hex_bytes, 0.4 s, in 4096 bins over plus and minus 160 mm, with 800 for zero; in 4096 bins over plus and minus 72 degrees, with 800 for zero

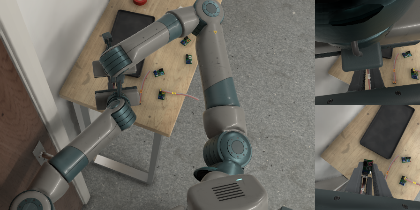R -74 1160 690, -7 91 40, 99 0 17, 24. L -72 1155 654, -13 63 77, 99 0 17, 11. Camera 1313, 6 89 44, 100 -7 0

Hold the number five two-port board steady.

800800800800800800FFF7EA7FA82B800800800FFF
